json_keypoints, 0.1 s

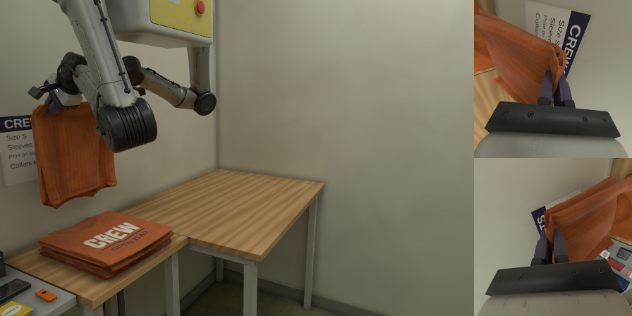R 326 -97 1237, 77 0 -64, -64 0 -77, 7. L 324 99 1236, 77 0 -64, 64 0 77, 7. Base. Camera -602 734 1302, 43 -88 -21, -90 -44 1
{"right": {"points": [233.7, -96.6, 1314.2, 334.7, -96.8, 1247.9, 317.1, -96.7, 1226.8]}, "left": {"points": [231.3, 98.5, 1312.6, 332.7, 98.5, 1246.9, 315.2, 98.6, 1225.7]}, "base": [0.0, 0.0, 0.000]}

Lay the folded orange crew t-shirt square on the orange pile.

{"right": {"points": [234.4, -97.4, 1314.6, 334.4, -97.5, 1247.0, 319.0, -97.5, 1228.6]}, "left": {"points": [232.0, 97.8, 1312.9, 331.1, 97.8, 1244.5, 318.4, 97.9, 1229.0]}, "base": [0.9, 31.8, 0.000]}
